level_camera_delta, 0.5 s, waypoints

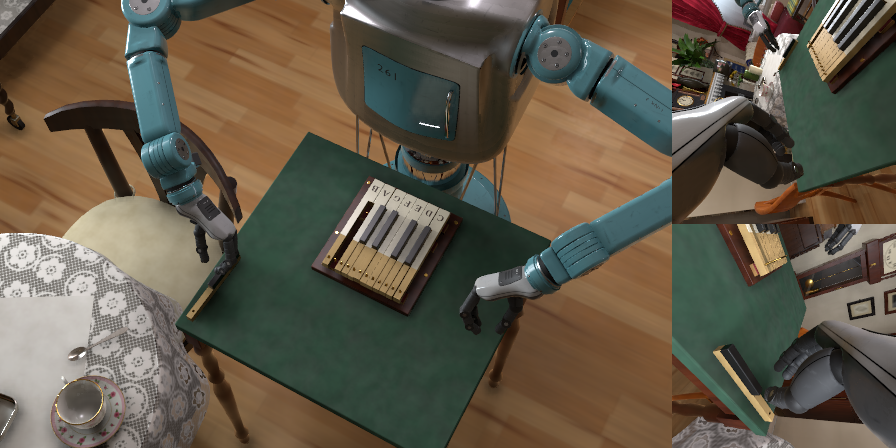R -292 1531 783, -17 90 -41, 86 -7 -51, 22, tips 15 28 124, 21 65 125, 4 65 125. L 195 1453 612, -12 91 -39, 98 6 -18, 22, tips 15 -28 125, 21 -65 126, 4 -66 125. Base. Camera 2406, -4 87 49, 100 4 0

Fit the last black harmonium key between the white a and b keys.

R496545488549501480500t500500500i500500500m500500500 L500500500t500500500i500500500m500500500
